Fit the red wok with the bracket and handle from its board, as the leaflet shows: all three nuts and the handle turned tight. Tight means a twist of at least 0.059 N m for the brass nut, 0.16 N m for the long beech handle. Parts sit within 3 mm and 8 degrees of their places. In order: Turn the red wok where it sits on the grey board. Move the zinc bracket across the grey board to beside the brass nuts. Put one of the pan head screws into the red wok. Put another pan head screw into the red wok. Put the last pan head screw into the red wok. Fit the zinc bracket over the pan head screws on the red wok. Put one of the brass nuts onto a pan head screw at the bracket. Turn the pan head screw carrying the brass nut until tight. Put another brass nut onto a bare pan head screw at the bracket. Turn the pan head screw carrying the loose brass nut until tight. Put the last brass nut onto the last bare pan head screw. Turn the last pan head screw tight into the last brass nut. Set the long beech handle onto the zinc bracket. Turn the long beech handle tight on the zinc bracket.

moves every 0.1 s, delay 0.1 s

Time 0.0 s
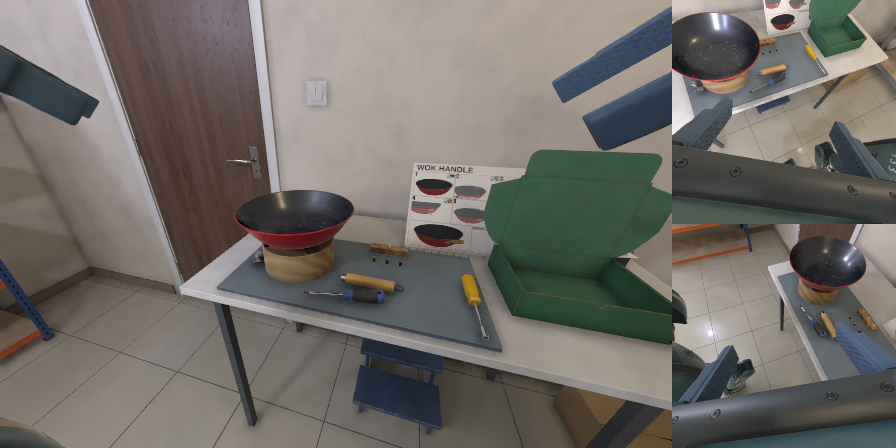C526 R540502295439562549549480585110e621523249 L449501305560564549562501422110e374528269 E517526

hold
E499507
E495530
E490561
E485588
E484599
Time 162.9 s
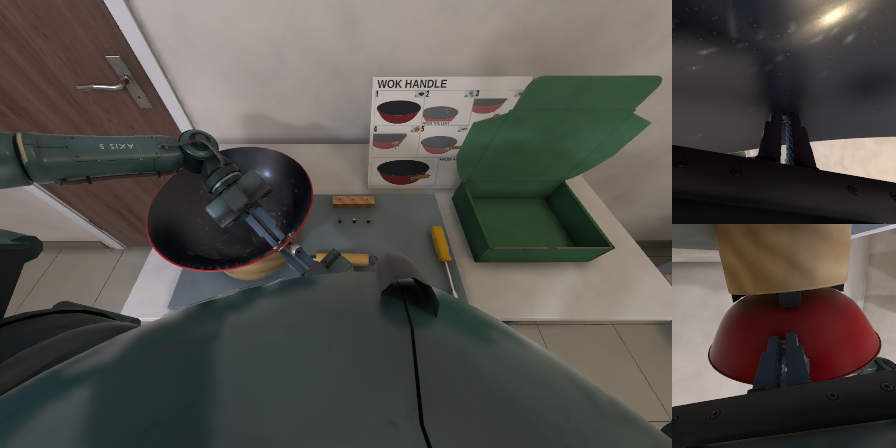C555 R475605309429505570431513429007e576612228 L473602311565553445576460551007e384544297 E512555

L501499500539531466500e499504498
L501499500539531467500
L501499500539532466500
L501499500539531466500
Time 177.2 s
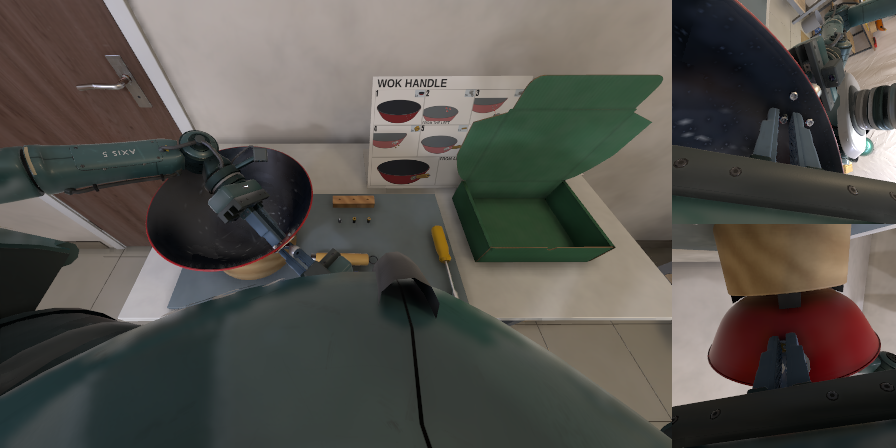C555 R475605309428505570431513428007e576612228 L473602311565553445492433426013e384550295 E512555

L500500500461468533500
L500500500462469533500
L500501500461469533500e501493503
L500500500461469533500
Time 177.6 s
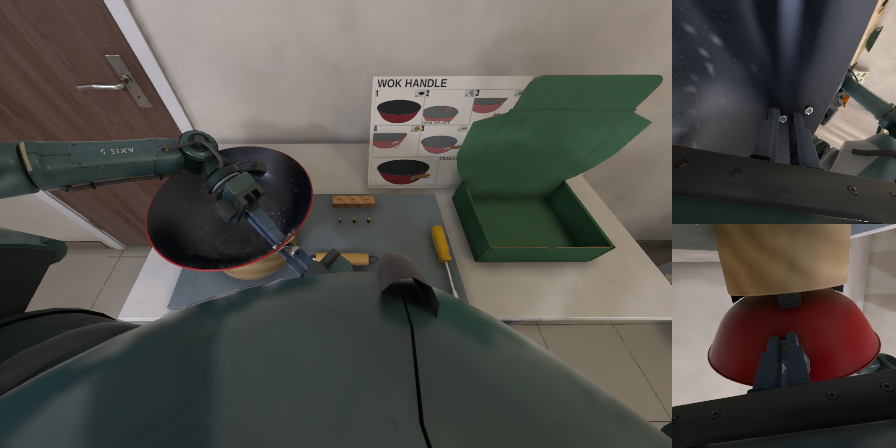C555 R475605309428505570431513428007e576612228 L473602311565553445554417484013e384548296 E512555

L500500501462469532500
L500500500461468533500
L499501500460468533500e502491504
L499500500461469532500
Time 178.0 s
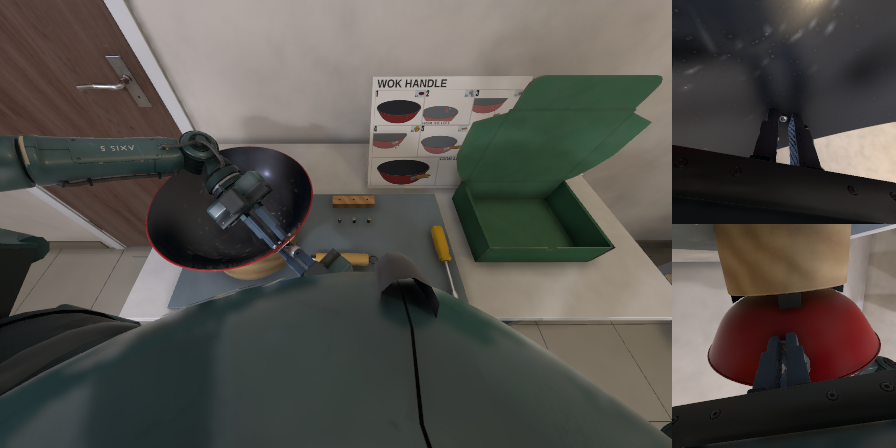C555 R475605309428505570431513428007e576612228 L473602311565553445576462553013e384545297 E512555

L500500501461469533500
L500500500461469533500
L500500500461469533500
L500500500461469533500
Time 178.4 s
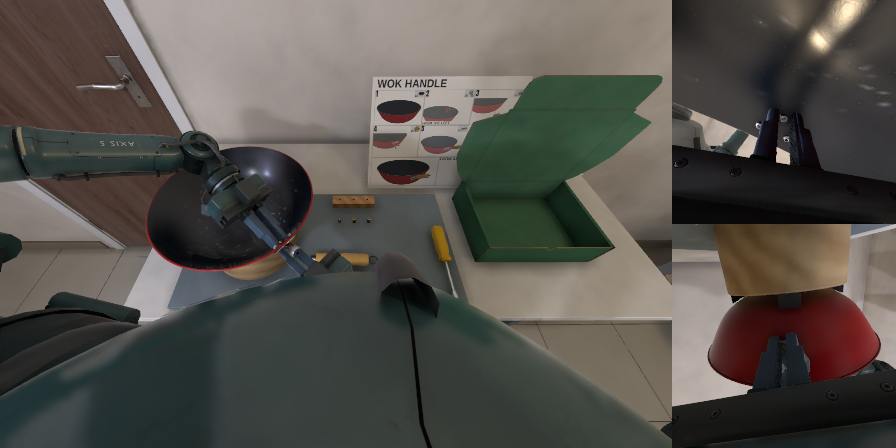C555 R475605309428505570431513428007e576612228 L473602311565553445542535584013e385541298 E512555

L500501500461469533500
L499501500461469533500
L499500500470475525487e502491504
L500500500485487513500
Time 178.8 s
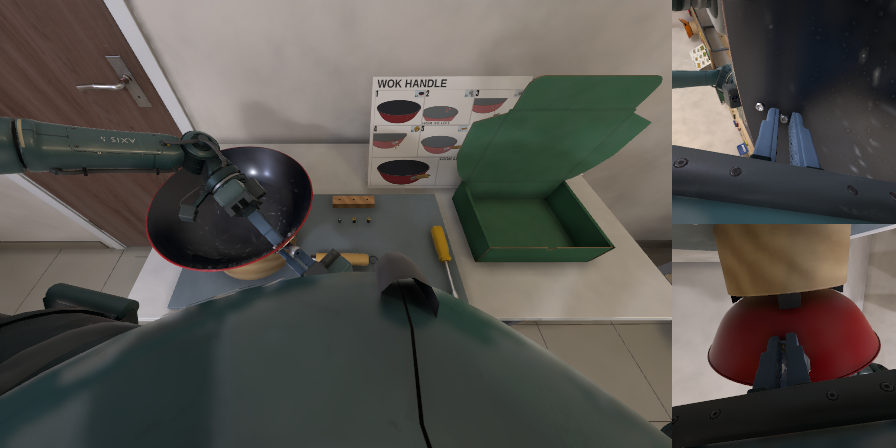C555 R475605309428505570431513428007e576612228 L473602311565553445479582554013e386539300 E512555

hold
hold
L500500500508508492500
L500500500524520479500
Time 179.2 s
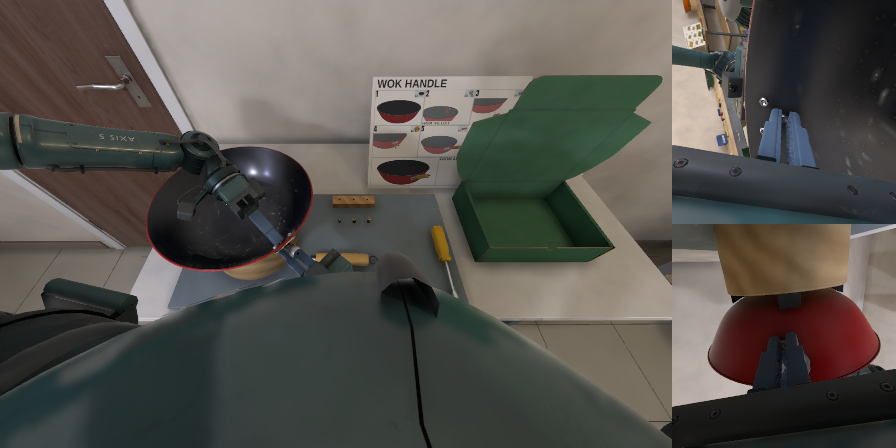C555 R475605309428505570431513428007e576612228 L473602311565553445472583548007e387537300 E512555

L500500500535528470500
L500500500538530468500
L501500500539531467500
L501500500538531467500
